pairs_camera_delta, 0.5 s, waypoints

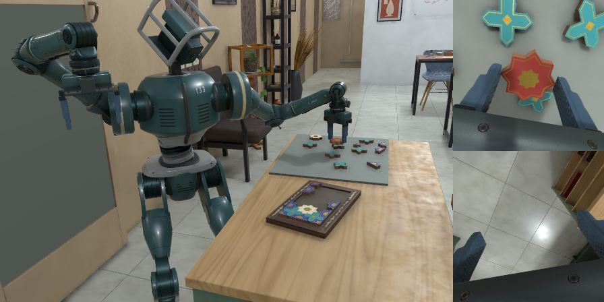R -335 -75 983, 5 94 32, 95 -15 28, 110. L 474 -54 1661, 8 94 33, 56 23 -79, 63. Base. Camera 1384, -5 -94 -32

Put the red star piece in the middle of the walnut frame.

R: position x=+0 y=+0 z=+0 | L: position x=-74 y=+59 z=-181 rotation rx=-0.1 ry=+8.8 rz=+3.5 grip=-10 | base forward=+0 left=+0 turn_left=+0.0
